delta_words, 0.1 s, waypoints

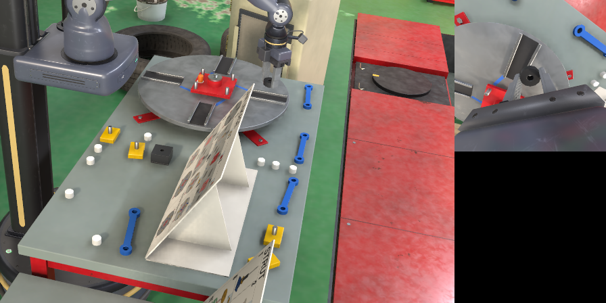R 215 886 1719, 1 100 0, 53 0 -85, 38. Base. Camera 1011, 5 56 83, 100 -9 0

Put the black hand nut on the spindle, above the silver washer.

R left 73 up 7 away 27 tipnear 1 ccw 27 tipleft 1 close 38 B500501500
